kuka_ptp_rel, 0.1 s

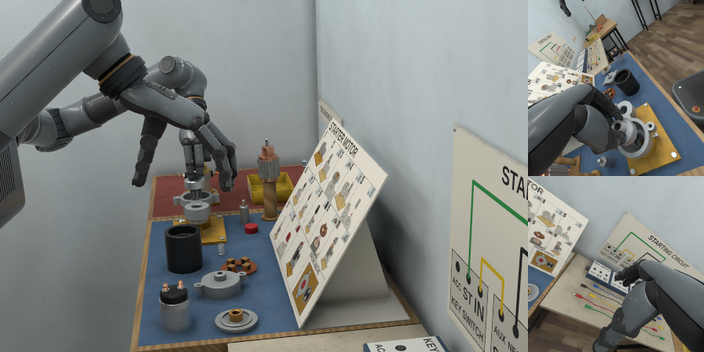R joints 56 79 -17 111 -101 96 -141, 502 -219 1186, 0 0 -100, 100 0 0, 96, tips 17 -13 122, 29 106 123, 6 107 125, -18 107 121. L joints -15 67 33 113 111 -96 -57, 396 428 991, 0 -2 -100, -28 96 -2, 15, tips 17 -32 123, 25 -64 125, 6 -63 124, -13 -42 56. Torso joints 637. Base. Camera 675 -1080 1461, -7 95 -31, 100 6 -5

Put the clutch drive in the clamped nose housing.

R: PTP_REL {A1 0.13, A2 -0.09, A3 -0.09, A4 0.00, A5 -0.06, A6 0.07, A7 0.06}
L: PTP_REL {A1 0.10, A2 0.00, A3 -0.16, A4 -0.14, A5 -0.05, A6 0.04, A7 -0.09}
L: GRIP(0.1)
